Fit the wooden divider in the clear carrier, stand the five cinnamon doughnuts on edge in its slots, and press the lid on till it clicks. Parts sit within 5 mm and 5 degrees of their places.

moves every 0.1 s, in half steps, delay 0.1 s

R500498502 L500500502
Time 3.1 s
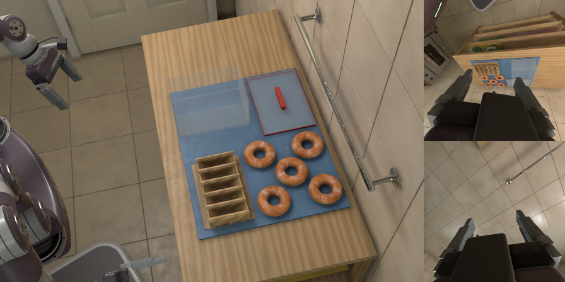C556 R459758340598509520486460591094e396685338 L387754472540591487517506598094e320661444

B502502497
B509508490
B518516481
B527524472
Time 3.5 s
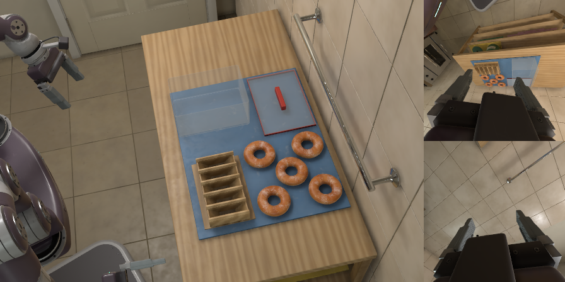C556 R458758340598509517488460591094e396685342 L390753474540591487520505598094e322661450

B534531464
B540536457
B545539453
B548541450
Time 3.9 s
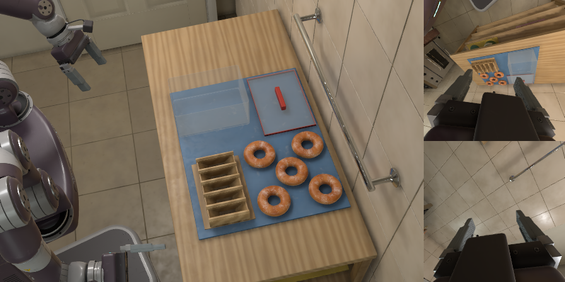C556 R456758348599509506498460592094e395685353 L403754489538591482530506595094e331661467

B549542448
B548541449
B545539452
B541535457
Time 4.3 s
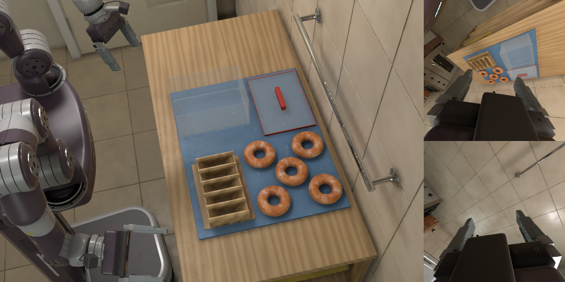C556 R455758358599509489514460591094e395685375 L427754506534591476546506589094e354661499

B535530463
B527524471
B518517480
B509509489
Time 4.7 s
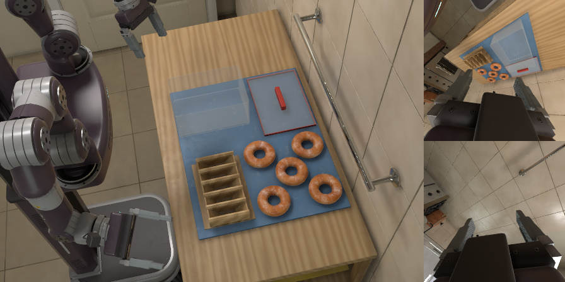C556 R456758363598509481521460589094e397685384 L441754513532591473554506584094e366661511

hold
hold
hold
hold
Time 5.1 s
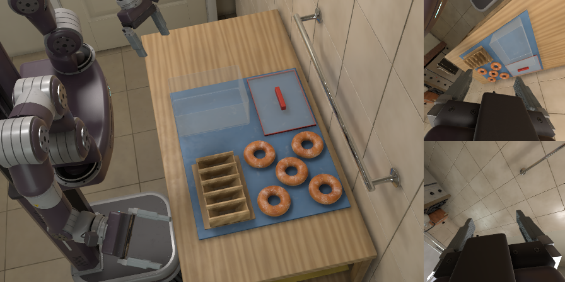C556 R455758363597509479522460589094e397685386 L441753512532591473555506584094e368661514

hold
L502500504
hold
hold
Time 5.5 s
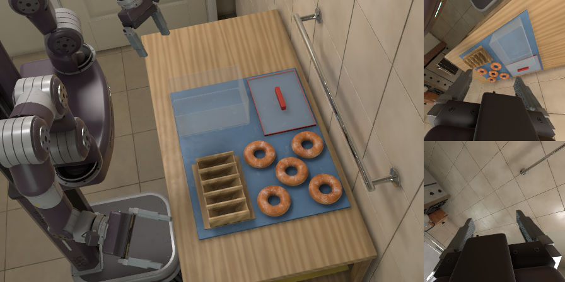C556 R455758363597509480522460589094e397685386 L441754513532591473554506584094e368661514

R500500500 L500500500
R500510502e500512500 L500512502e500512500
R500526502e500528500 L500528502e500530500
R500540502e500542500 L500542502e500540500
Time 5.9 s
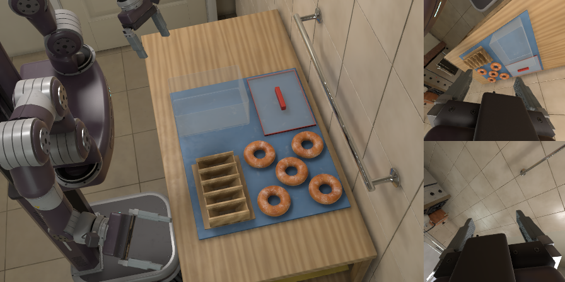C556 R455761363597509480522460589094e397688386 L441757513532591473554506584094e369664514

R500546502e500548496 L502546502e504542500
R500546500e500546496 L500546502e504542500
R502536500e500538504 L500536500e496542500
R500520502e499522508 L500520500e494530497
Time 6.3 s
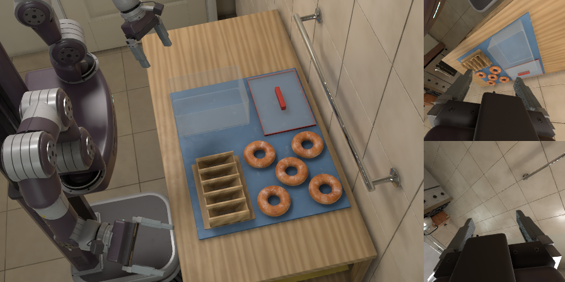C556 R455770363597509480522460589094e397696385 L441766513532591473554506584094e369671514

hold
R500498502
hold
hold
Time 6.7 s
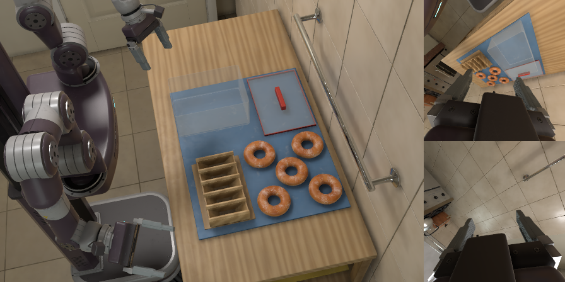C556 R455771363597509480522460589094e397699386 L441767513532591473554506584094e368674514

R504502502502500502497 L502502498502502500497
R523510512511500507500 L508512481508518497500
R548522523523500514500 L514524457517536496497
R569536533540504524497 L522534436525552494500
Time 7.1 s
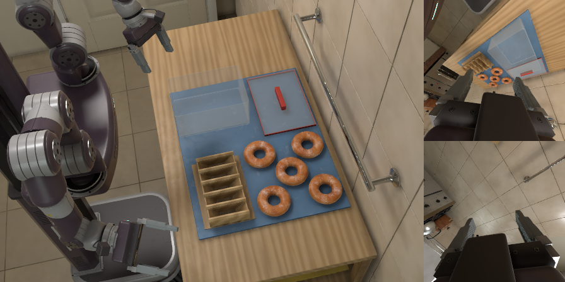C556 R460774365597516481525453585091e401697388 L443770508530592475565499576088e371674516

R581542538555512532500 L528540422529562493497
R581542538563522532497 L530542417529566491500
R571538535563532528500 L529542414529568489497
R561532530562540522497 L527542414529570489500
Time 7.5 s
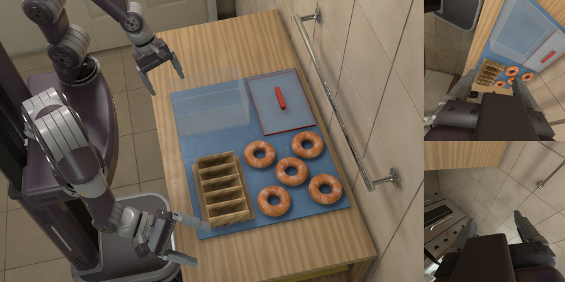C556 R476782371589540481543431558085e412693395 L449778493526595483590483541082e383674515

R554528527561546518500 L525542414529570491497
R550524525559550514497 L527542414529568491500
R546522523557552512500 L529542414529568489497
R542522522555554510497 L528542416529568489500
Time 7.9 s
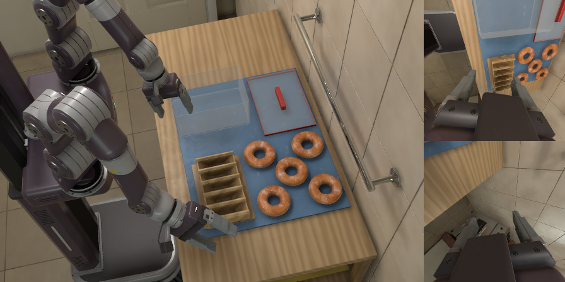C556 R489788377576560475563422504079e422689404 L455787474525596493596474486076e399678504

R542522522554556507500 L526540416531568489497
R540520524552556505497 L528540416531568489500
R540518524552554505500 L530542417531570489497
R542518524552554505497 L530540419529570489500
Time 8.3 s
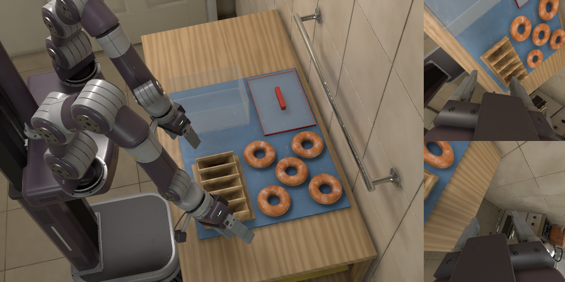C556 R499793381562574474555435448073e430690409 L461797456531595502573478436070e409687488

R542518526552556505500 L530540419529568489500
R543518528550554505497 L532544423529564491500
R543516528548550507500 L533548431527558491500
R543514528544544506497 L533552453517540492500
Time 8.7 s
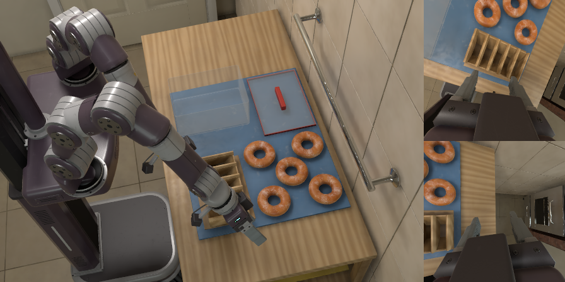C556 R508798387550585482527466410067e439693409 L468807439538592506533493406070e415700472

R544514526538538506500 L530554479509522495500
R540512526532532505497 L527552495
R536508524526526505500 L520546502500504498500
R528506517520518502500 L514532503
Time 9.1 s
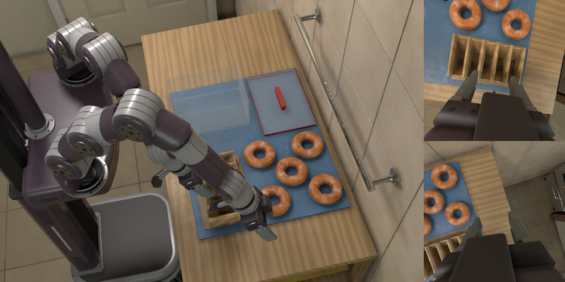C556 R519802392542591495499495400061e449698408 L475820434542591507518499402070e421714464

R513502509 L506514503
R502498504502502498500 L500502502
R498496502
R498496502500500500503
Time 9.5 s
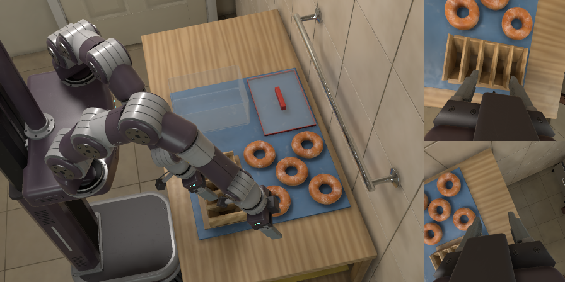C556 R521803393542591498495500400061e450700408 L476822434542590506517499402070e422715464

hold
R498498500500498500497
hold
hold
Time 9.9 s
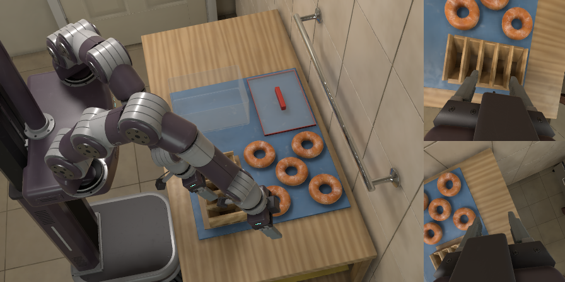C556 R521803393542591498496500400061e451700407 L476822434542590506517499402070e422715464

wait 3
R496496504 L498498504
L496496504
hold
hold
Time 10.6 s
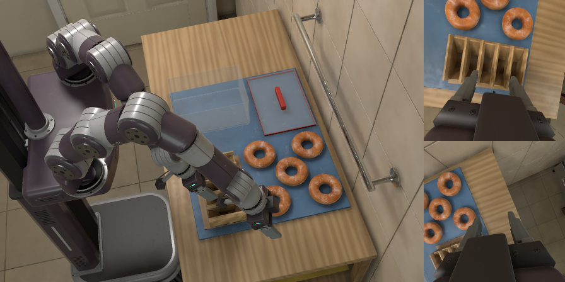C556 R520803393542591498496500400061e450699408 L476821434542590506517498402070e422715464

hold
L508508521500498500500
L519520536502498500500
L523530532502498500500
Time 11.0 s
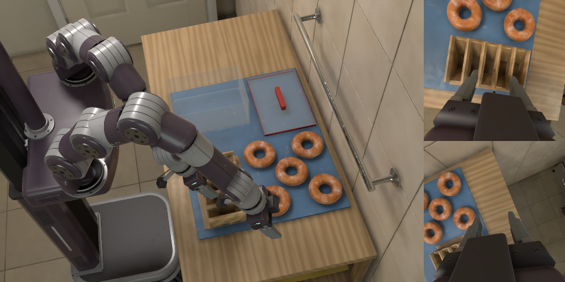C556 R520803393542591499496500400061e450700408 L478824438542591507518499402070e424716465

L522534522
L517536512
L514534505500500500500
L514530503
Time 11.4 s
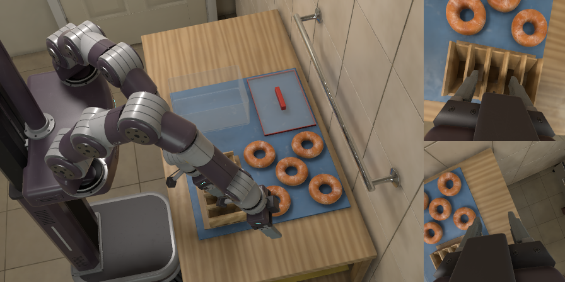C556 R520803393542591498496500400061e450699408 L483832441541591508519500402070e428723465

L512526505
L506516505
hold
hold
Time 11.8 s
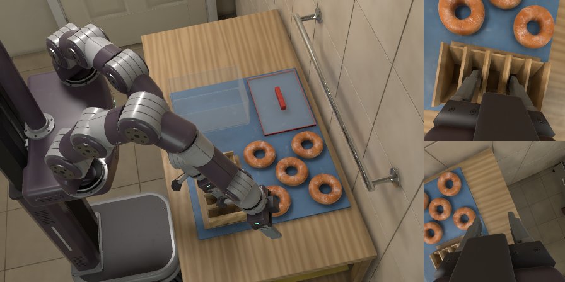C556 R520803393542591498496500400061e450699408 L484836441541591508519500402070e430727465

hold
L498498502500500500460
L498498502500500500460
L498498502500500500460
L498498502500500500490
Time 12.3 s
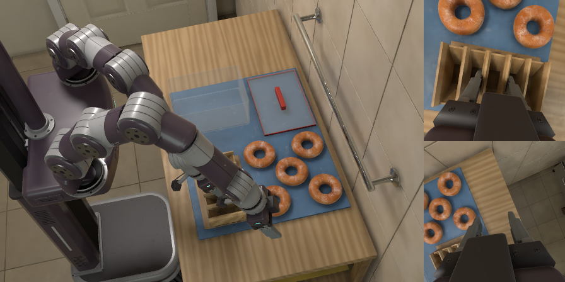C556 R520803393542591498496500400061e450699408 L484836441541591508519500402054e430727465

L498498502500500500490
L498498502500500500490
L498484502
L498456502
L498426502498504498500
L497402506501512494500
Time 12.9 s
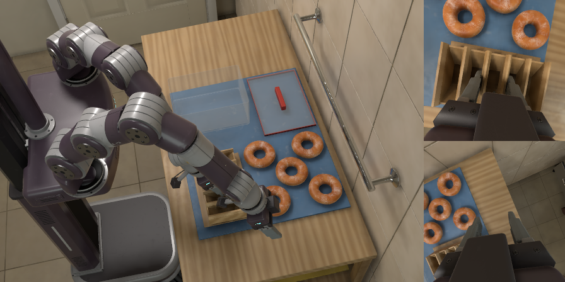C556 R520803393542591499496500400061e450699408 L484828441542591507517500402055e428720467

L499388508501518490500
L499386510501524488500
L498396518501528490500
L497412530501530492500
